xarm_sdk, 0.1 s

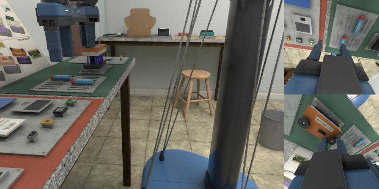R 434 47 909, 0 0 -100, -76 65 0, 32. L 423 273 906, 0 0 -100, 1 -100 0, 58. Base. Camera 156 806 1001, 10 -93 -35, -99 -11 0
right.set_servo_cartesian([433.6, 47.2, 909.1, -179.9, -0.2, -130.6])
right.set_gripper_position(286)
left.set_servo_cartesian([423.3, 272.7, 905.8, 180.0, 0.1, 0.7])
left.set_gripper_position(526)
base.move(0.0, 0.0, 0.0)

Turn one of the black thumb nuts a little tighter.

right.set_servo_cartesian([433.6, 48.2, 909.8, -179.9, -0.2, -118.6])
